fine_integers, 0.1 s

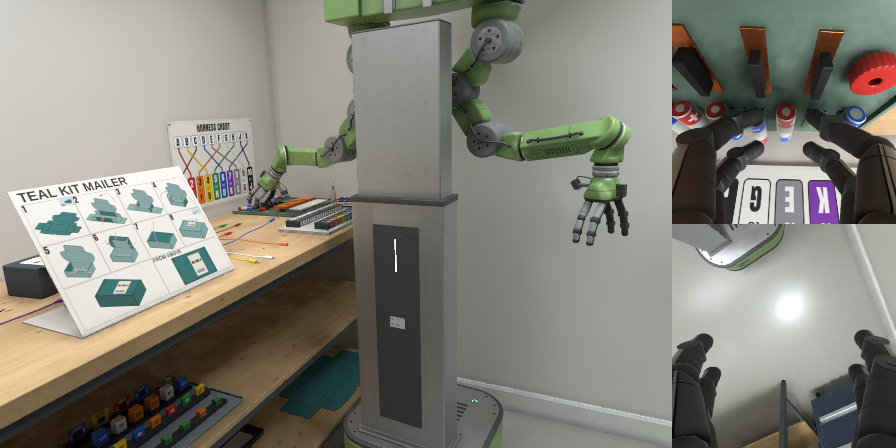R 39 -478 37, 0 0 -100, 89 -46 0, 126, tips 18 -74 147, 18 74 147, -18 74 147, -18 -74 147. L 158 799 34, -5 64 -77, -100 -9 0, 39, tips 18 28 146, 18 -27 147, -18 -27 147, -18 27 147. Base. Camera -1335 -569 370, 82 54 -22, 54 -84 -5
3939,-47814,3721,-26865,-16256,4,12610,1842,-7385,14667,1842,7367,14673,-1842,7367,14673,-1842,-7367,14672,15790,79950,3446,-19070,17410,6900,3892,1823,2772,14612,1842,-2720,14671,-1842,-2749,14657,-1842,2747,14668,0,0,0

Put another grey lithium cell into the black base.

3944,-47824,3715,-26863,-16255,14,12610,1842,-7381,14668,1842,7362,14674,-1842,7362,14674,-1842,-7362,14674,15745,80105,3351,-19071,17408,6904,3866,1823,2757,14610,1842,-2707,14674,-1842,-2809,14654,-1842,2730,14670,-5,0,0
